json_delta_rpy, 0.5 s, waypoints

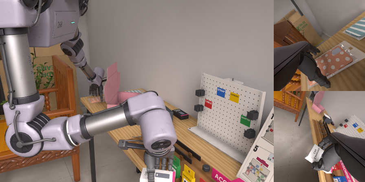R 351 -172 140, 0 0 -100, 9 100 0, 47, tips 16 14 124, 23 75 126, 5 75 125, -13 75 122, -33 71 109. L 2 812 23, 5 5 -100, 42 -91 -2, 96, tips 15 11 123, 26 -104 125, 5 -104 125, -16 -105 122, -39 -100 104. Base. Camera 333 -766 588, -5 95 -31, 100 5 0

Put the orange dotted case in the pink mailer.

{"right": {"position": {"x": -0.2, "y": 0.2, "z": 0.0}, "rotation": {"roll": 0.1, "pitch": 0.0, "yaw": 0.0}, "grip": 0.34, "thumb": {"thumb_x": 0.6, "thumb_y": 15.9, "thumb_z": -2.0}, "index": {"index_x": -0.9, "index_y": -9.2, "index_z": -1.7}, "middle": {"middle_x": 0.0, "middle_y": -4.8, "middle_z": -1.5}, "ring": {"ring_x": 0.0, "ring_y": -1.8, "ring_z": -0.1}, "little": {"little_x": 0.0, "little_y": -0.8, "little_z": 0.0}}, "left": {"position": {"x": -0.6, "y": 0.0, "z": -12.4}, "rotation": {"roll": 0.4, "pitch": 0.3, "yaw": 0.4}, "grip": 0.99, "thumb": {"thumb_x": 0.2, "thumb_y": -0.4, "thumb_z": 0.2}, "index": {"index_x": -0.1, "index_y": 1.1, "index_z": 0.2}, "middle": {"middle_x": 0.0, "middle_y": -0.2, "middle_z": 0.0}, "ring": {"ring_x": -0.1, "ring_y": -0.1, "ring_z": 0.0}, "little": {"little_x": -0.4, "little_y": -0.8, "little_z": -0.2}}, "base": {"forward": 0.1, "left": -0.6, "turn_left": 0.0}}
